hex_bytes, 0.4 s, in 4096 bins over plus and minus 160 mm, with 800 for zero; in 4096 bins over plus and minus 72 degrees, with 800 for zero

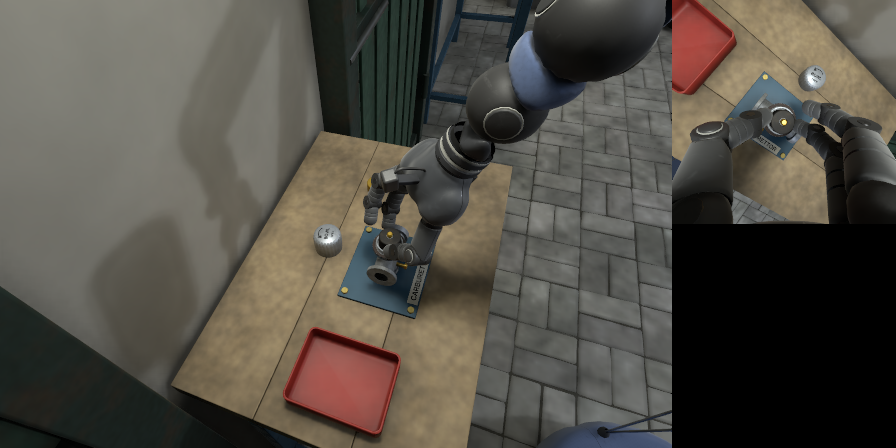R 40 494 363, -41 91 9, -22 -20 95, 32, tips 0 -27 176, 15 33 178, -15 23 181. Camera 599, -6 79 61, 100 8 0

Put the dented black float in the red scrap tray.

8268127AB800800800E3880081C80D800800800800800800
